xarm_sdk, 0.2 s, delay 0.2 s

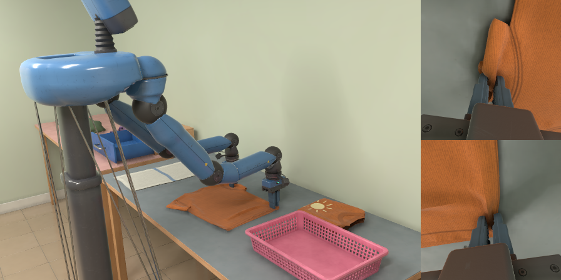R 624 -189 14, 1 0 -100, 100 7 1, 11. L 636 126 15, 1 0 -100, -100 -7 -1, 12. Base. Camera -479 -1469 759, 51 82 -25, 84 -54 -6
right.set_servo_cartesian([623.5, -189.2, 14.5, 179.6, 0.1, 93.8])
right.set_gripper_position(100)
left.set_servo_cartesian([636.1, 126.1, 15.0, -179.6, 0.2, -86.0])
left.set_gripper_position(110)
base.move(0.0, 0.0, 0.0)

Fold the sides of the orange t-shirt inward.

right.set_servo_cartesian([616.0, -190.1, 11.1, 179.9, 0.1, 93.8])
right.set_gripper_position(30)
left.set_servo_cartesian([628.3, 126.2, 11.1, -179.7, 0.1, -86.0])
left.set_gripper_position(34)
base.move(0.1, -0.2, 0.0)
